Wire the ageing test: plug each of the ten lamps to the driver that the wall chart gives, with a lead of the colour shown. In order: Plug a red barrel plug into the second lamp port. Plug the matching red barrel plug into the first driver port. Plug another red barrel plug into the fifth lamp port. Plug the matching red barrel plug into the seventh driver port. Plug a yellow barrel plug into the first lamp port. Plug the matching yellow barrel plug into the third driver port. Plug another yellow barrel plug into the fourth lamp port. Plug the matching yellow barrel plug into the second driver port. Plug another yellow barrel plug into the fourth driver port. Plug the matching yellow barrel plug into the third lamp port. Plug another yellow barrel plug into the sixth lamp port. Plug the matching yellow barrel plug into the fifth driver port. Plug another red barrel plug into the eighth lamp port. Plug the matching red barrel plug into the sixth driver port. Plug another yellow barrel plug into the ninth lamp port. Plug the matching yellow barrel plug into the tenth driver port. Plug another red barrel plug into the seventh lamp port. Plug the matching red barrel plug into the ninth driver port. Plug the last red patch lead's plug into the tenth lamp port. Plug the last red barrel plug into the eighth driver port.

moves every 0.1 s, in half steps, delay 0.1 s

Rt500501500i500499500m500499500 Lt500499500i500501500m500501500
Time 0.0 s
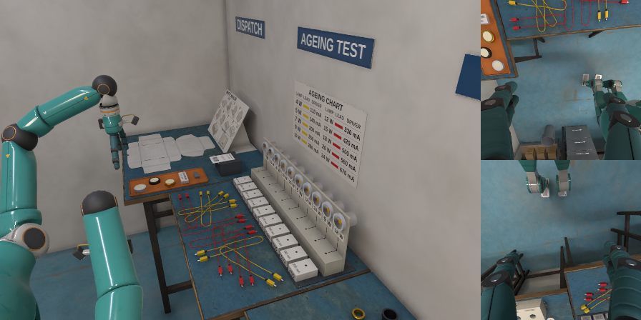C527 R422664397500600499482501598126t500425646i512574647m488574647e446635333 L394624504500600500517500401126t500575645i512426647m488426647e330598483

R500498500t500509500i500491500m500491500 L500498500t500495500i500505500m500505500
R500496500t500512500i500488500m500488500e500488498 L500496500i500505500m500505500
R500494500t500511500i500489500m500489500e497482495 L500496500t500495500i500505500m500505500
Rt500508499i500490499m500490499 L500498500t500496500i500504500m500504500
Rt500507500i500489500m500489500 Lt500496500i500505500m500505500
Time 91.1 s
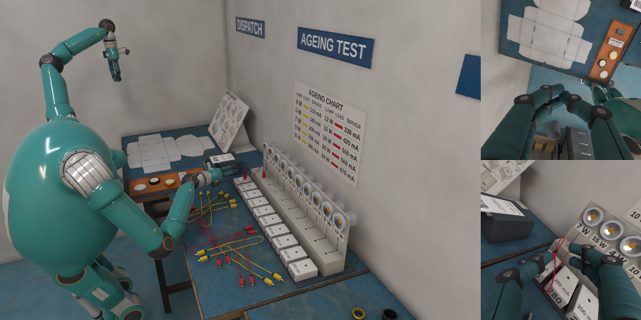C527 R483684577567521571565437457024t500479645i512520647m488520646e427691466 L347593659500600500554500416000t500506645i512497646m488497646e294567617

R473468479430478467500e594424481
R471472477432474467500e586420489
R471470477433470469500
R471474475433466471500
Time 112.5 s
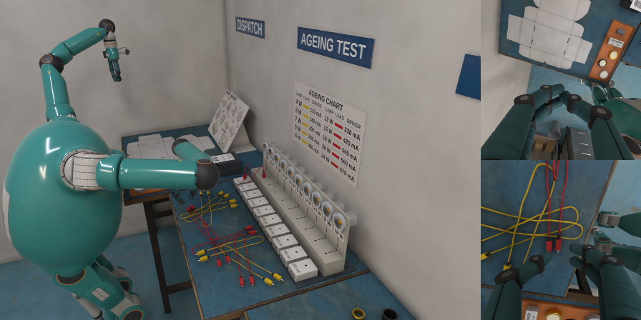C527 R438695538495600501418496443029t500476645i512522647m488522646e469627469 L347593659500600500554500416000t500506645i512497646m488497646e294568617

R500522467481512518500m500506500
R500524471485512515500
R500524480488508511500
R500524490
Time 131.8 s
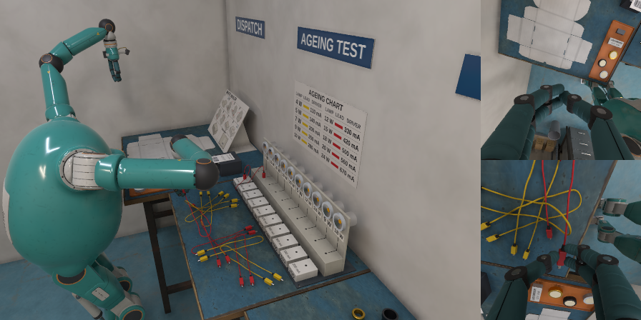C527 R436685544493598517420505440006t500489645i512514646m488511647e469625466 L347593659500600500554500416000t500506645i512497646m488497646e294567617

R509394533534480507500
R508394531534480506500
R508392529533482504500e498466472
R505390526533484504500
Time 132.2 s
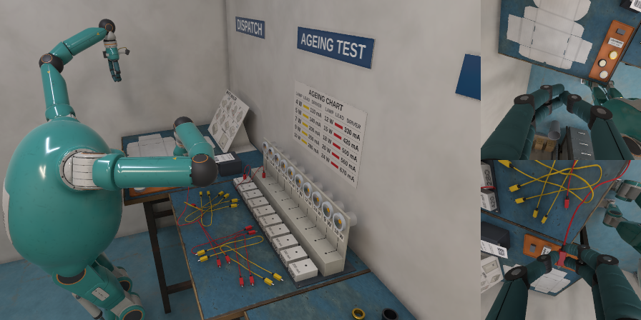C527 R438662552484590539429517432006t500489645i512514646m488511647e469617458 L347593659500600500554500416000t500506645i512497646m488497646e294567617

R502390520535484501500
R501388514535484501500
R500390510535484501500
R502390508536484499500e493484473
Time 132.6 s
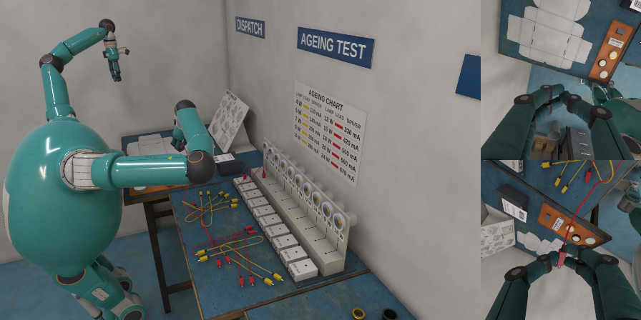C527 R439637556477578559437534431006t500489645i512514646m488511647e469612452 L347593659500600500554500416000t500506645i512497646m488497646e294568617

R499390506536486499500
R499388504536488499500
R498390502536488497500
R498388500538488497500e498494488
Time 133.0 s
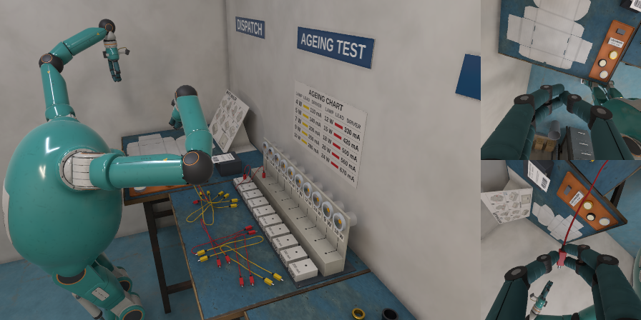C527 R438616558472562573443551435006t500489645i512514646m488511647e467609448 L347593659500600500554500416000t500506645i512497646m488497646e294567617

R498388500538490497500e498492492
R498390498538492495500e500496500
R498388498538492495500e501498506
R498388498540494494500e500494512
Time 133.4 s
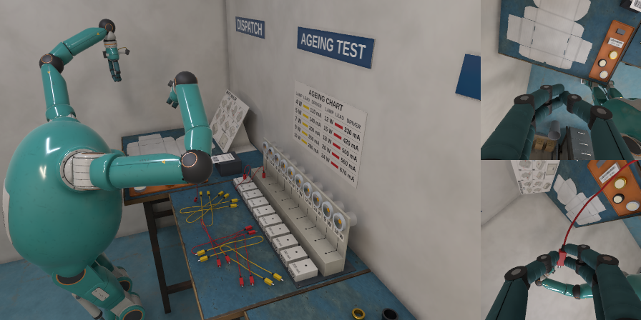C527 R438588558467538587450571450006t500489645i512514646m488511647e467608446 L347593659500600500554500416000t500506645i512497646m488497646e294568617

R498390498538496495500e503496516
R498398498534496495500e502490522
R500408500527496495500e503488524
R500420500522498496500e500482522
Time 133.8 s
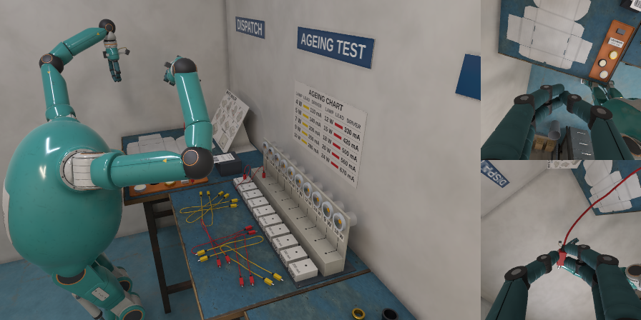C527 R438564558465516592455584469006t500489645i512514646m488511647e468606450 L347593659500600500554500416000t500506645i512497646m488497646e294568617

R500438500512500500500
R500450498506500501500
R498464500
R500476500502500500500
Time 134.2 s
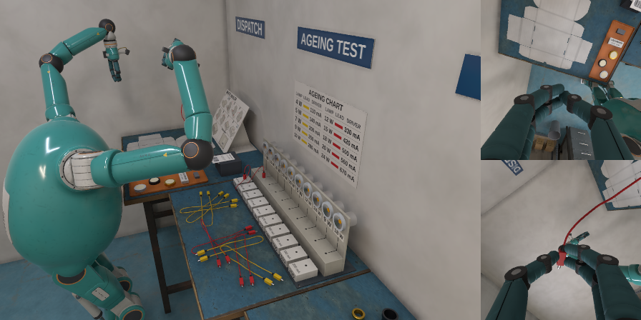C527 R438551558465509593456586475006t500489645i512514646m488511647e468602454 L347593659500600500554500416000t500506645i512497646m488497646e294567617

R500484500
hold
hold
hold
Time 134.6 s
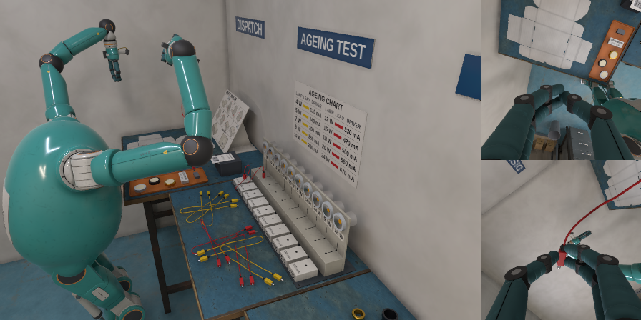C527 R438548558465508593456587476006t500489645i512514646m488511647e467600456 L347593659500600500554500416000t500506645i512497646m488497646e294567617

hold
hold
hold
hold
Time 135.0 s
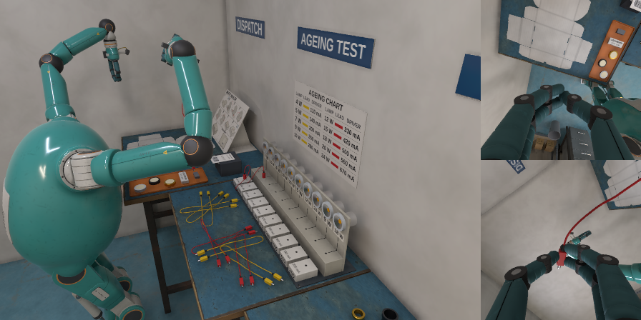C527 R438548558465508593456587476006t500489645i512514646m488511647e467600456 L347593659500600500554500416000t500506645i512497646m488497646e294567617

hold
hold
hold
hold
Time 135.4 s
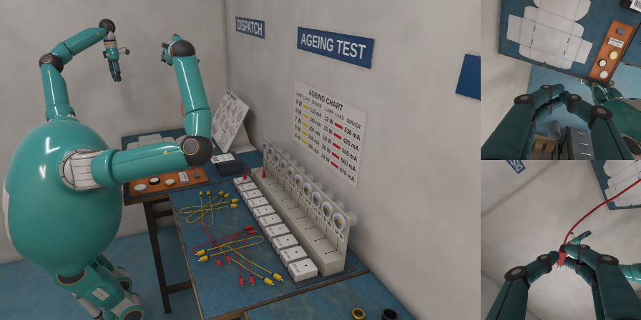C527 R438548558465508593456587476006t500489645i512514646m488511647e467600456 L347593659500600500554500416000t500506645i512497646m488497646e294567617

hold
hold
hold
hold
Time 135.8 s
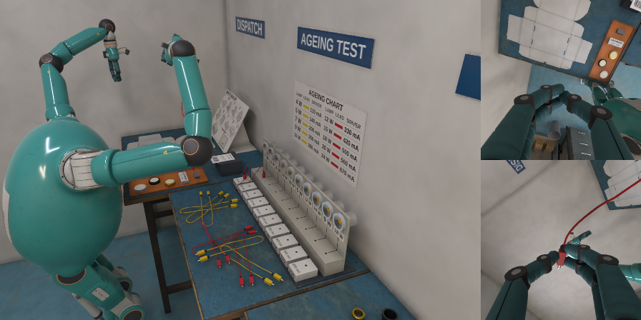C527 R438548558465508593456587476006t500489645i512514646m488511647e467600456 L347593659500600500554500416000t500506645i512497646m488497646e294567617

hold
hold
hold
hold
hold
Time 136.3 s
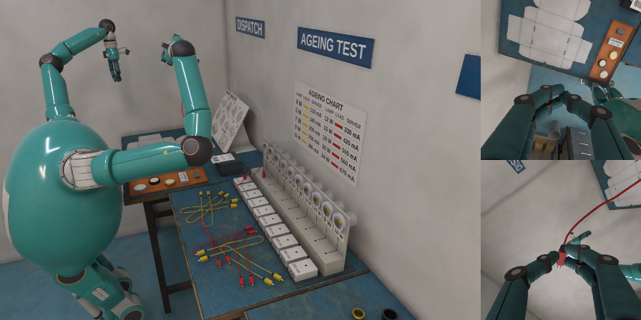C527 R438548558465508593456587476006t500489645i512514646m488511647e467600456 L347593659500600500554500416000t500506645i512497646m488497646e294567617

hold
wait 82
R506506491
R514512479
R527524462
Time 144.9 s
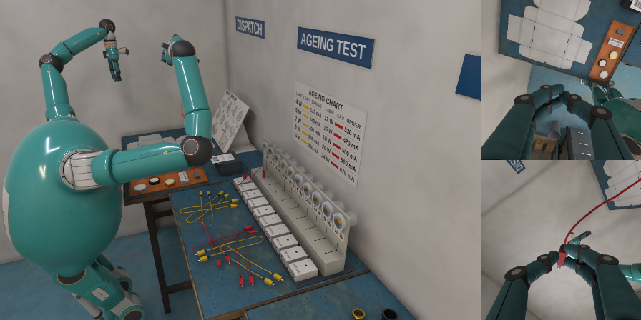C527 R438549558465508593456587476006t500489645i512514646m488511647e467601455 L347593659500600500554500416000t500506645i512497646m488497646e294567617

R538532447e498536447
R545538438e494540440
R544538436e495550454
R544538436500500498500e498566480
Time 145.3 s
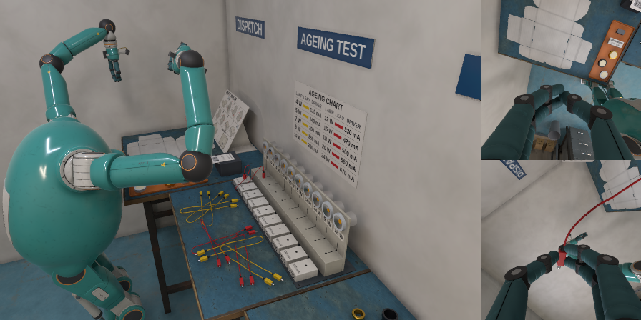C527 R445554549465508593456587476006t500489645i512514646m488511647e467608445 L347593659500600500554500416000t500506645i512497646m488497646e294568617

R547540438e498572492
R549542437e497570496
R548542435e498568502
R548542435e496560501
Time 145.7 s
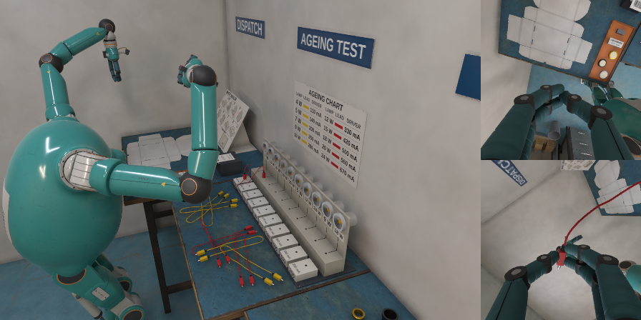C527 R454562535465508593457587476006t500489645i512514646m488511647e466623441 L347593659500600500554500416000t500506645i512497646m488497646e294567617

R549540437e492552502
R546538436e493548507
R547542438e495546515
R545548448498500500500e493542507
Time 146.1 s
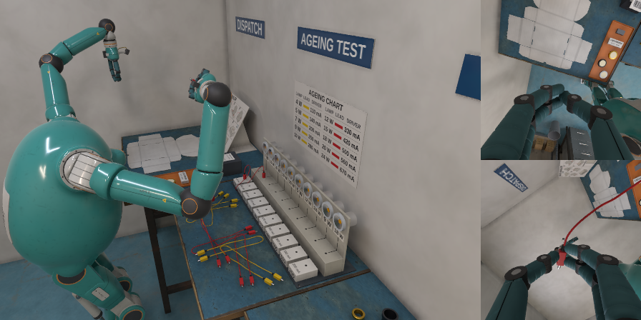C527 R466572519465508593457587476006t500489645i512514646m488511647e465635442 L347593659500600500554500416000t500506645i512497646m488497646e294567617

R539546462e489534498
R533554479e491540516
R524556495e494548544
R517544505e498538549
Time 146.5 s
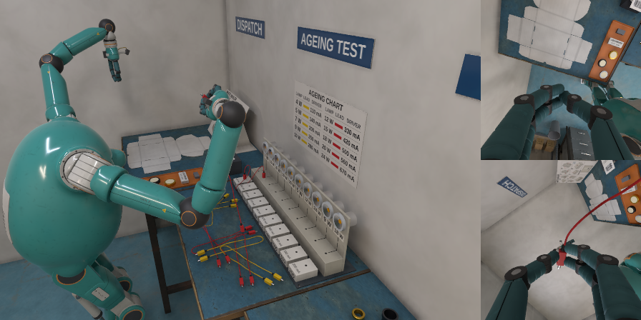C527 R474582510465508593456587476006t500489645i512514646m488511647e463644444 L347593659500600500554500416000t500506645i512497646m488497646e294567617

R513530506e500524539
R518534507497500505500e496524533
R526552509494500513500e489532529
R533564512487502529500e485532505
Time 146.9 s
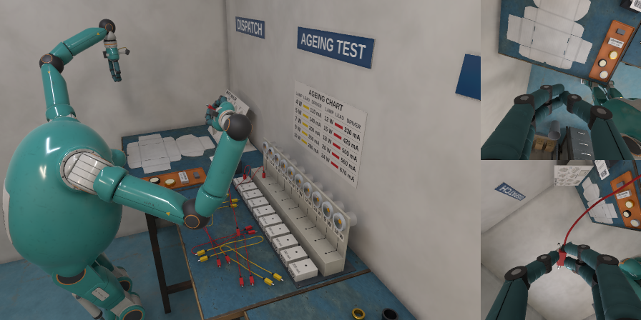C527 R477591511465509593455586475006t500489645i512514646m488511647e462651453 L347593659500600500554500416000t500506645i512497646m488497646e294568617

R538568515482502544500e485526489
R540566515477502560500
R540558515473502569500
R538554515470504573500
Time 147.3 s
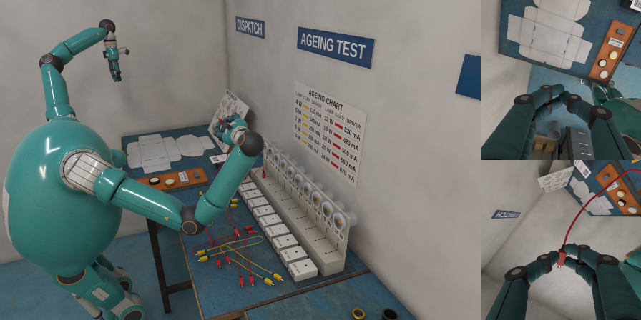C527 R485606514463509592431564466006t500489645i512514646m488511647e459657452 L347593659500600500554500416000t500506645i512497646m488497646e294567617

R538554515470504573500
R538552515472508573500
R538550515472510573500
R538550515472512573500
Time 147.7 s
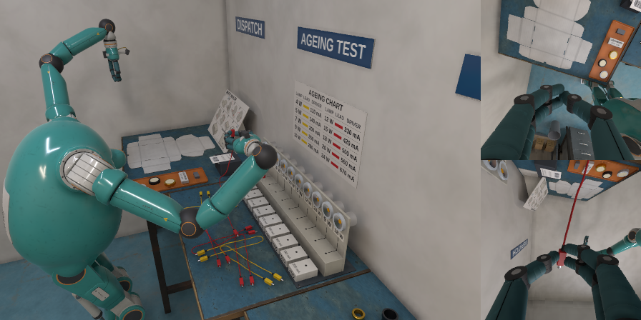C527 R492616517461508592410518460006t500489645i512514646m488511647e458658451 L347593659500600500554500416000t500506645i512497646m488497646e294567617

R540550515474514573500
R540550515476518572500
R538548515478522572500
R536546515480524571500
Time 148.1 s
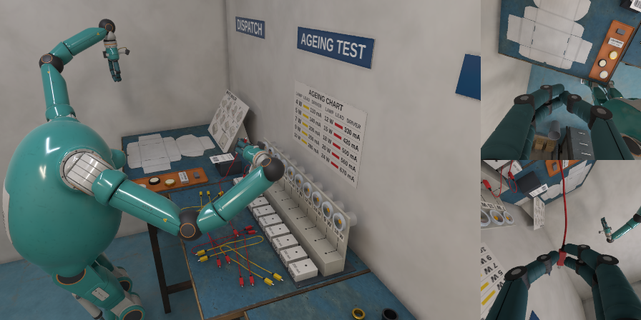C527 R502628520467507594415454474006t500489645i512514646m488511647e457660450 L347593659500600500554500416000t500506645i512497646m488497646e294567617

R535548513484526573500
R533548514488528572500
R533546514490532571500
R533544514494534571500e474530481
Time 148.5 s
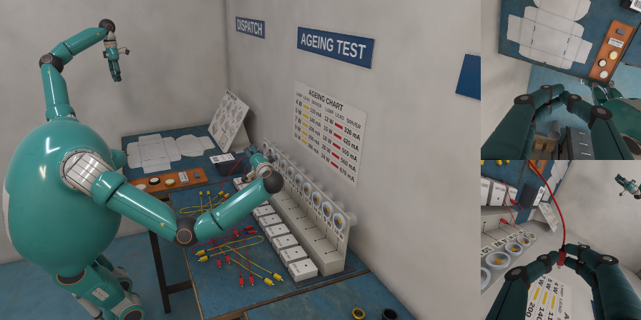C527 R509639524482506598449414496006t500489645i512514646m488511647e454665448 L347593659500600500554500416000t500506645i512497646m488497646e294567617

R531544514500536569500
R529546513503538569500
R529546513507540568500
R527544513513540567500
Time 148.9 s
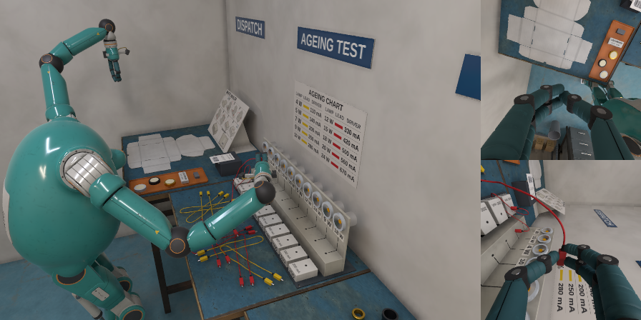C527 R517649527506505600499400505006t500489645i512514646m488511647e448672444 L347593659500600500554500416000t500506645i512497646m488497646e294567617

R525544513517542566500
R525544511523544563500
R523546512526544560500
R520548510532544557500
